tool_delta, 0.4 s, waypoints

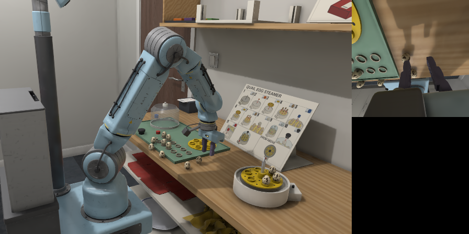R 135 448 1029, 0 100 0, 62 0 -78, 32. Base. Camera 514, 1 30 96, 100 -4 0

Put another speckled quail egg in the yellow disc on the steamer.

R482471506501500491500
